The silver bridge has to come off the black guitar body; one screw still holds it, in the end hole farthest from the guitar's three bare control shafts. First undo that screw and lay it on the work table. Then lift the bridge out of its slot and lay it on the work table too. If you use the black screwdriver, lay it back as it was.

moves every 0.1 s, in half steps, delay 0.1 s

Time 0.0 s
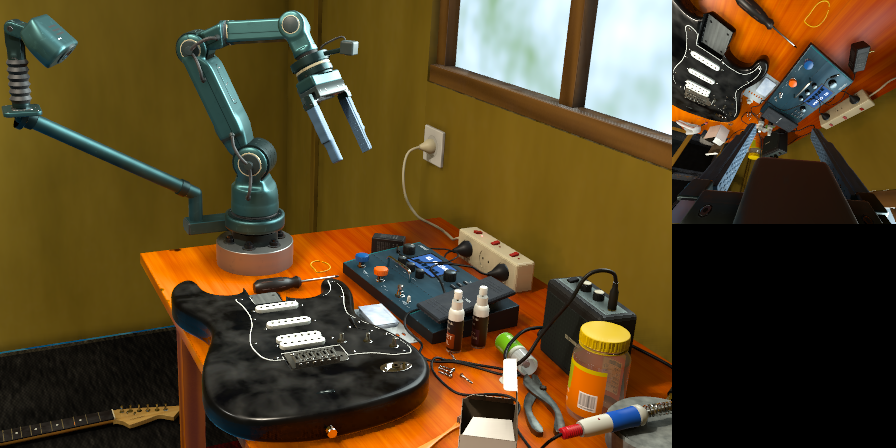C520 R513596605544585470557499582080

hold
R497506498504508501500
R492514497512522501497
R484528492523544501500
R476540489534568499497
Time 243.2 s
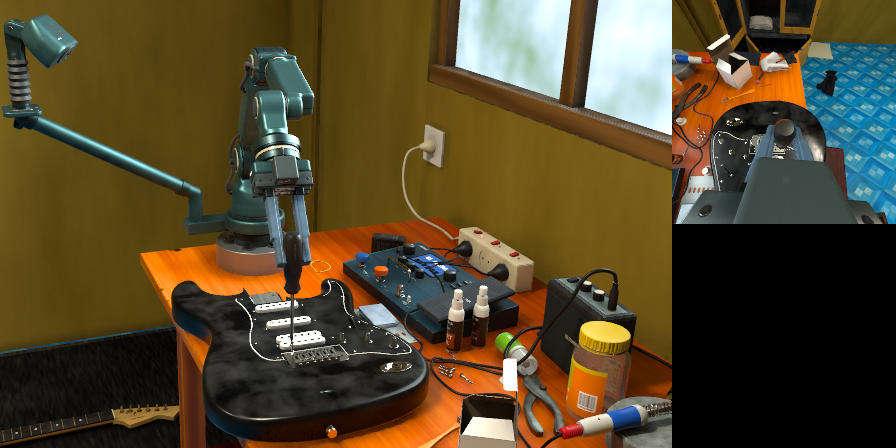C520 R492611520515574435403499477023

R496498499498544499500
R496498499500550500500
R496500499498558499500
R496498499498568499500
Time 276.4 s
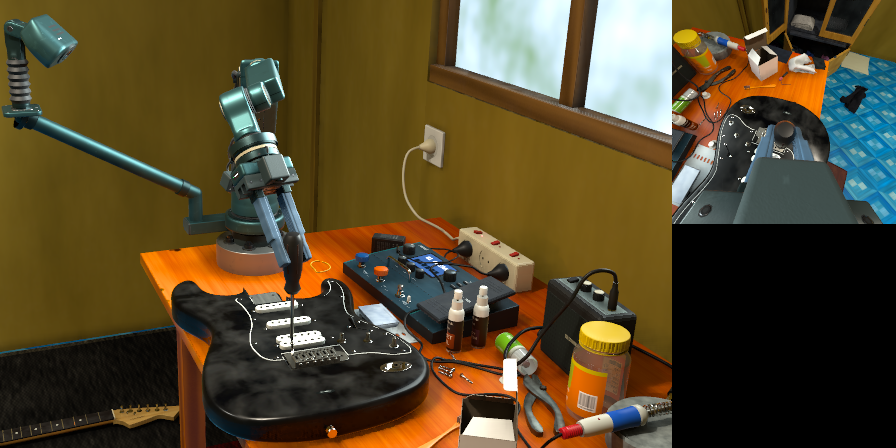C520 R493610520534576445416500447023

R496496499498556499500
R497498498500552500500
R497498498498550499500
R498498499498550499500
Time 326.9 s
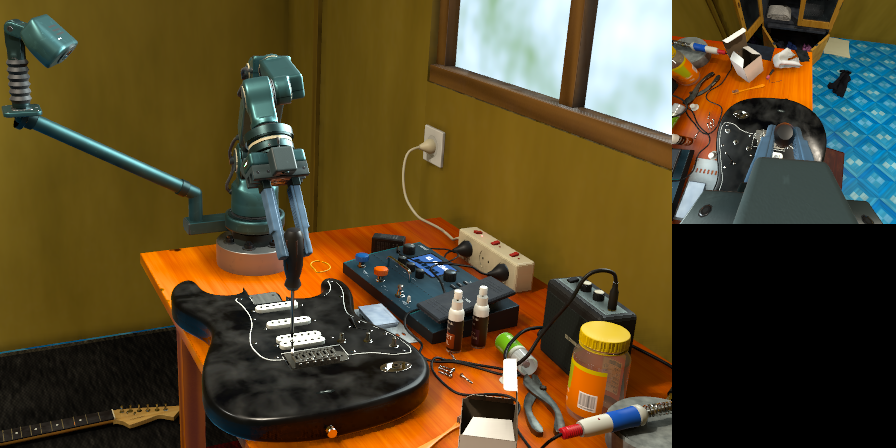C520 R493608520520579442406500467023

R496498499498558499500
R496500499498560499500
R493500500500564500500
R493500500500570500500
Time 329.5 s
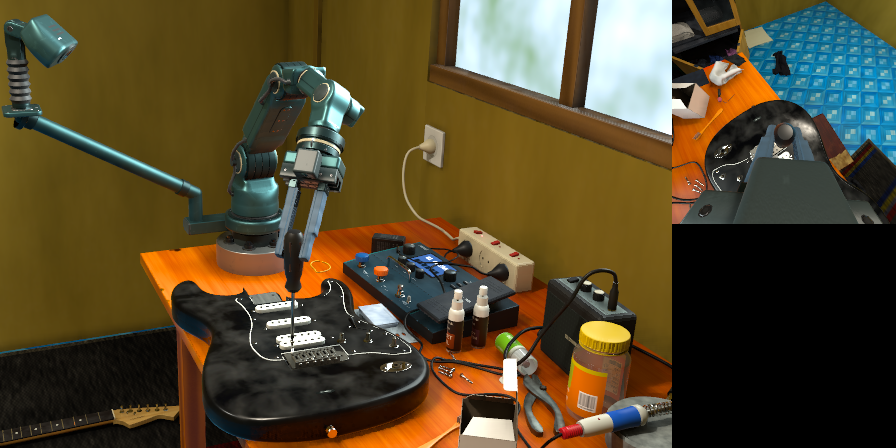C520 R491609520484577439403500525023

R504516505506432499500
R504516505506436502500
R503516507506440502500
R503516507506440502500
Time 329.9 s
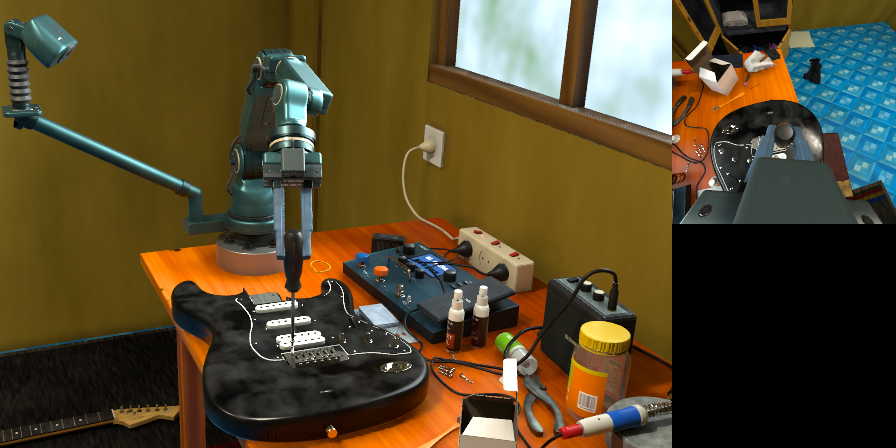C520 R492609520511577437401500483023

R501516506506440502500
R501516506508434503500
R503516507505430503500
R503514507504426505500
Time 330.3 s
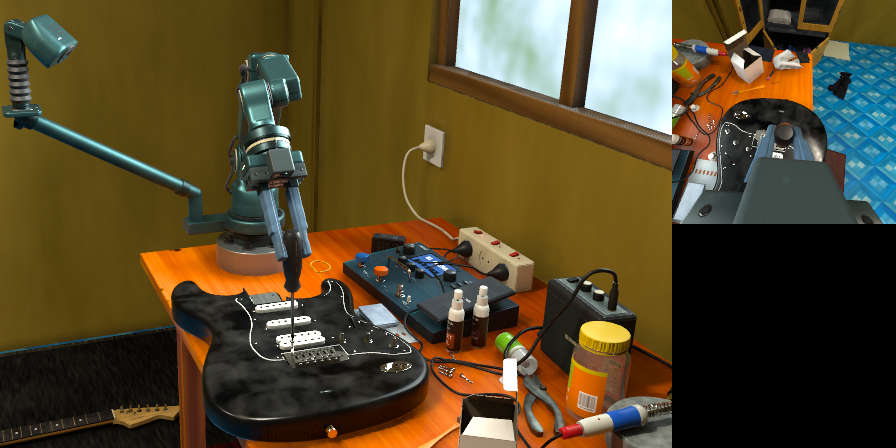C520 R493609520532578446413501450023

R504512505504438505500
R506508499504468505500
R505502496502498504500
R505494496
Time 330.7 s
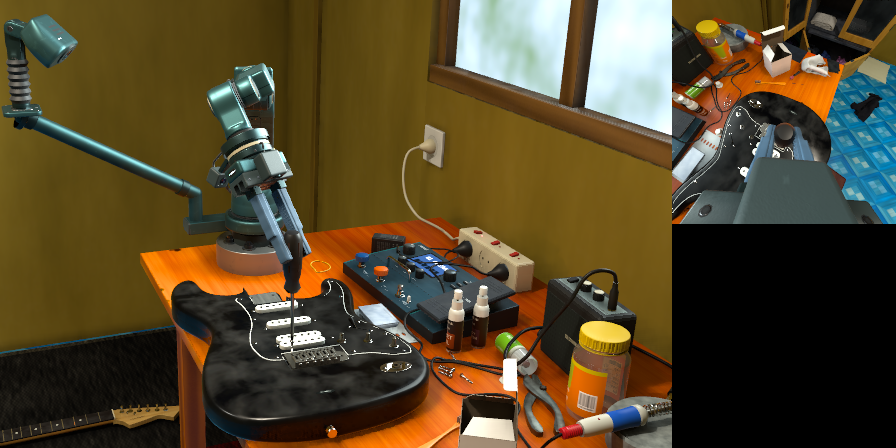C520 R493609520543579456428500431023

R504492498500508500500
R501492498
hold
hold
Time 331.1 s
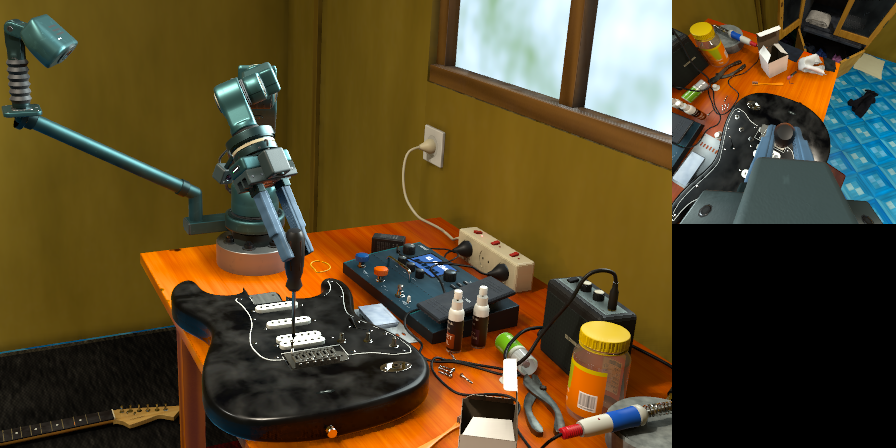C520 R494608520541579454425500434023

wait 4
R498480503506504499500
R489468512512510496500
R472476534531526490500
R450502560552542484500
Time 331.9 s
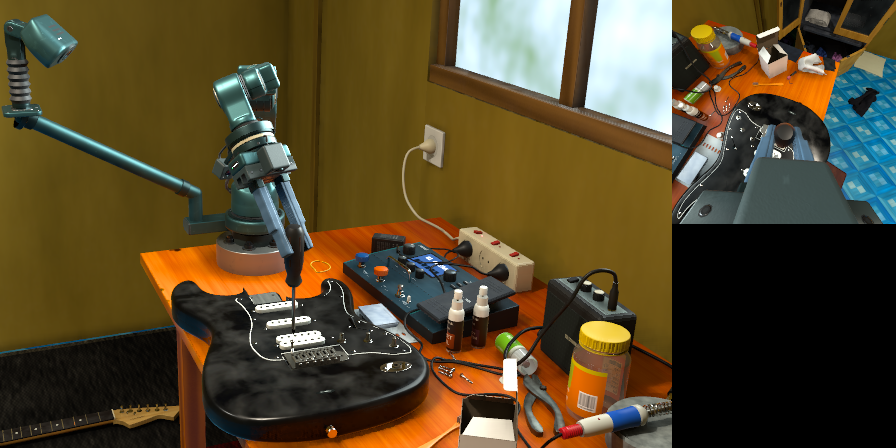C520 R493605521541580456423503436023

R436528592572560479500
R430544617586572476500
R437552636592578475500
R446558647591578477500
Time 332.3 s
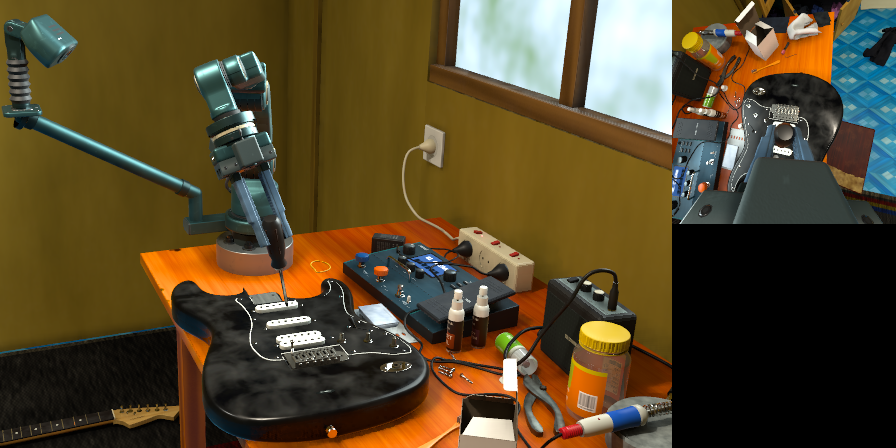C520 R484608533539588472411529465023

R460560652588576480500
R472564655584574482500
R484564656582572486500
R494564655579568486500
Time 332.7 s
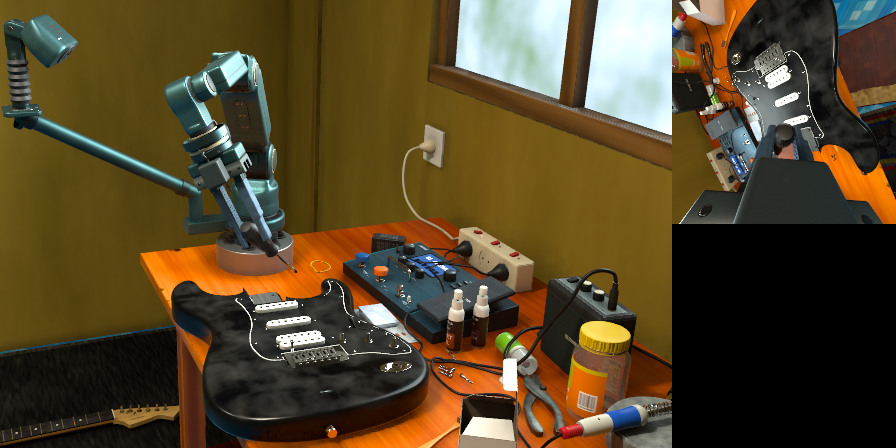C520 R477618557545589499413544523023

R504566655578566488500
R513572649576562491500
R520580642573558492500
R522590628568552493500
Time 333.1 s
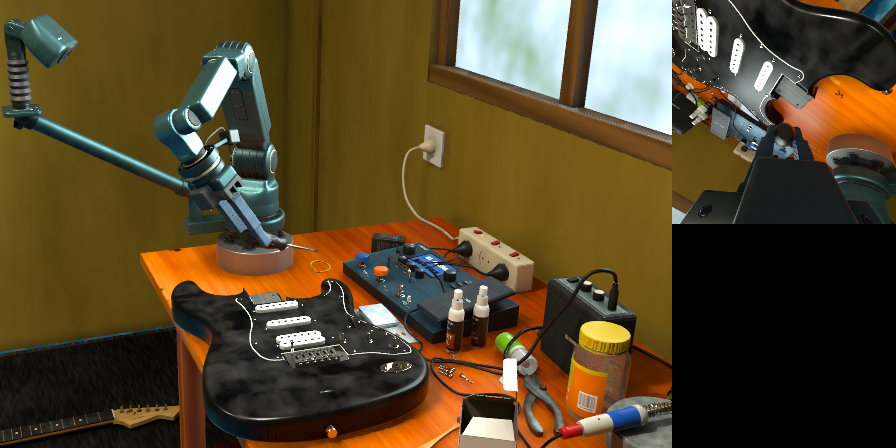C520 R476629581555582517435529570023

R519598604555542494500
R515602578541532496500
R507592546524518500500
R502578523
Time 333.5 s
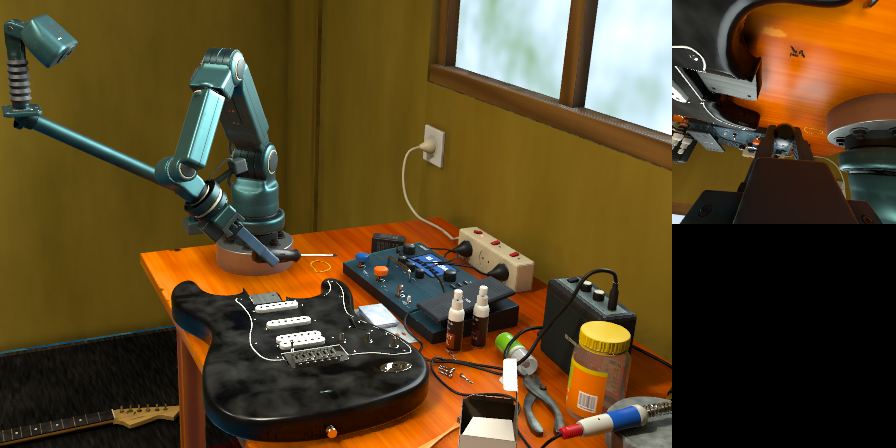C520 R480644599564572527457505590023

R498558506
R497542501
R498524499
hold
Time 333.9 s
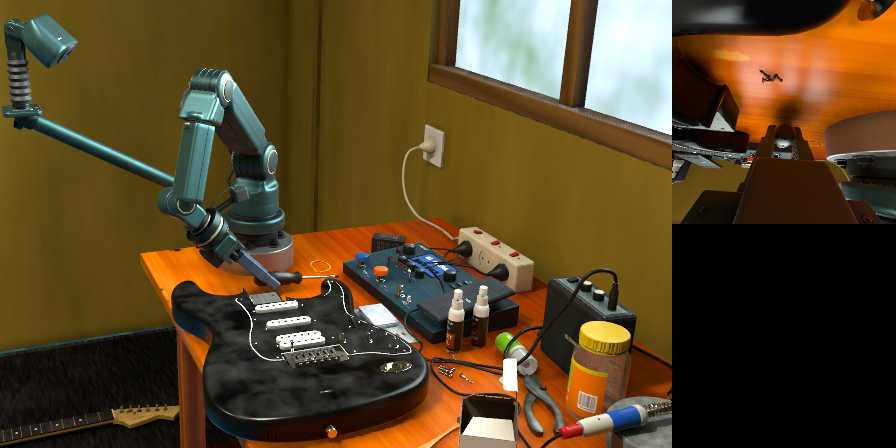C520 R480656602565570529460500592023

hold
hold
R500504500499500502510
R500504500499500502504
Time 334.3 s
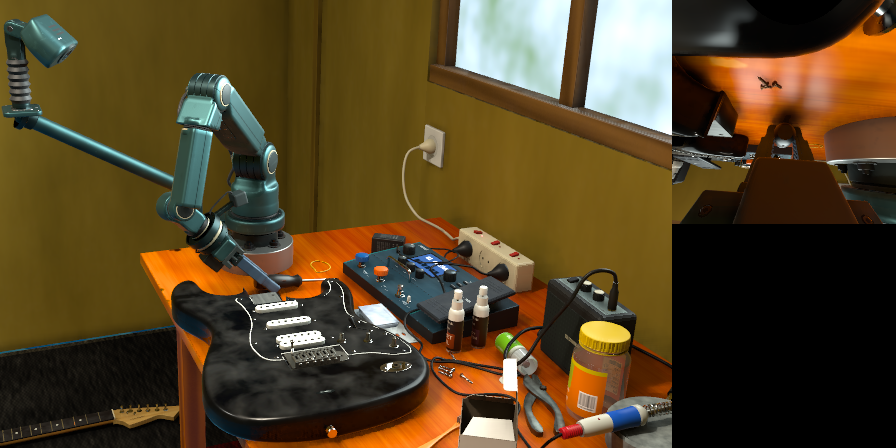C520 R480656602566570529460500592023

R500502500499500502500
hold
R500500500499500502515
R500500500
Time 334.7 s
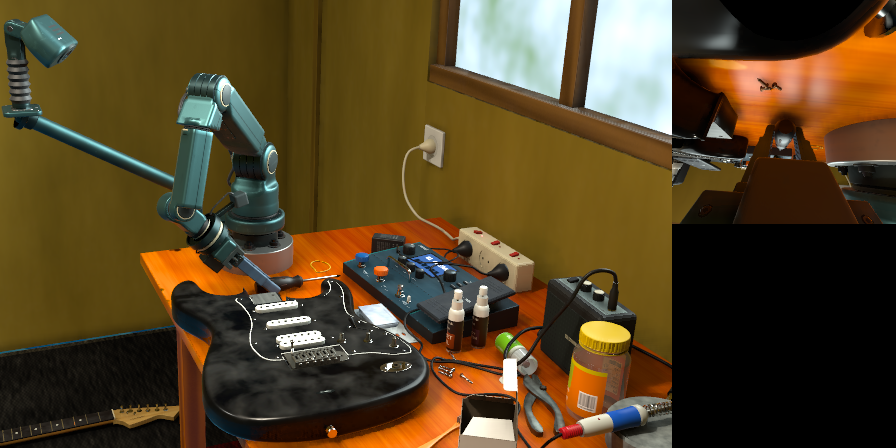C520 R480657602565570529460500592028

hold
hold
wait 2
R502476501
R504450498498498499500
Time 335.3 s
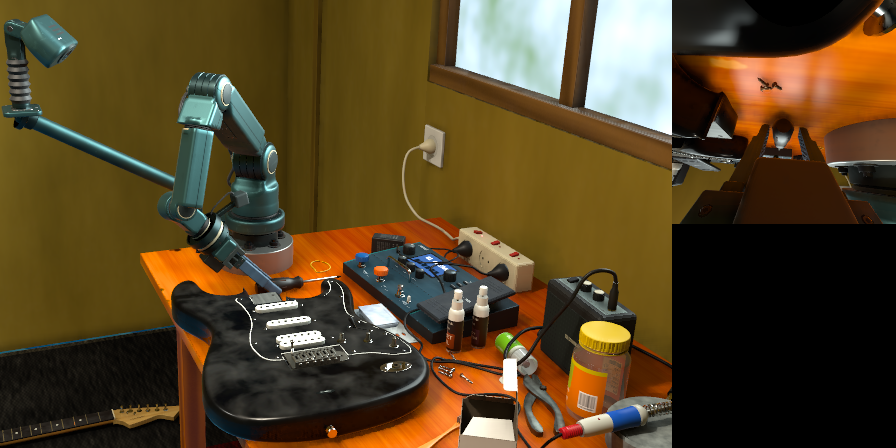C520 R480657602565571528460500592042

R503420485489492502500
R501402467473482504495
R493398435450464510500
R488404403429450512496
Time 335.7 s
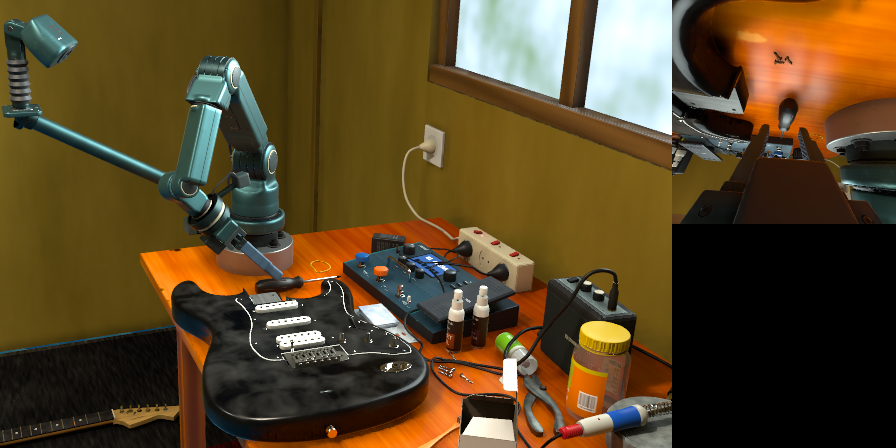C520 R480644599562574526455507589037

R486430375412434515500
R489456355403426519495
R497482341401422522500
R504494334398420525496
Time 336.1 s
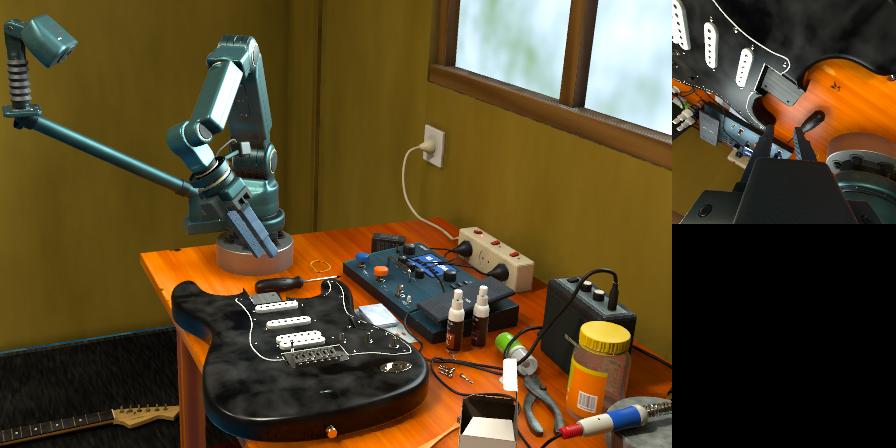C520 R478633579548587507426537556028

R515500331399420531500
R524500333400420534496
R534498339402422538500
R543496348407426538500
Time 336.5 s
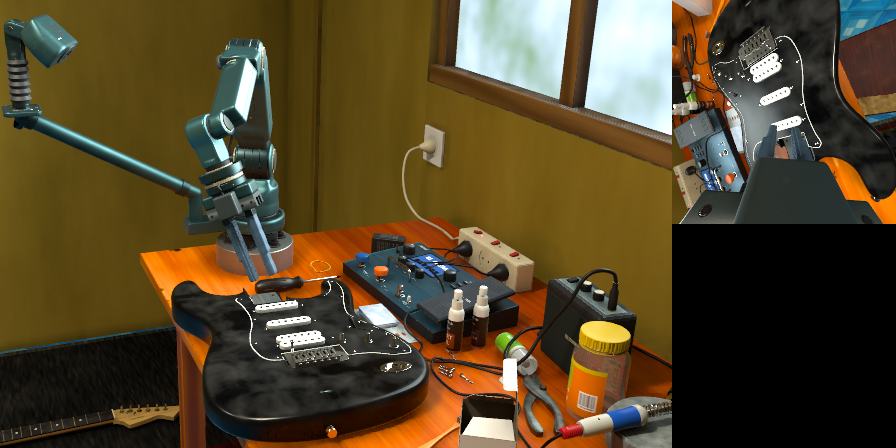C520 R480633556538590480408539503020

R548500361416436535500
R549506378428448531500
R539520410452468521500
R526532443475484512497
